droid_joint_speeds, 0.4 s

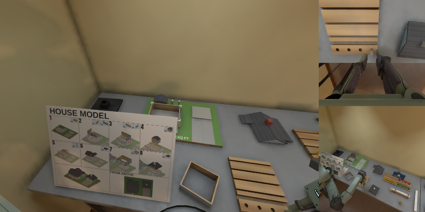R joints 111 97 -80 124 -78 95 -2, 485 -290 839, 0 0 -100, 28 -96 0, 24. Torso joints 582. Base. Camera 232 35 1318, 67 31 -67, 42 -91 0

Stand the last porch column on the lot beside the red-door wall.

[0.01, -0.05, -0.10, 0.02, -0.09, -0.05, 0.00, 1.00, 0.000, 0.000, 0.000, 0.000]
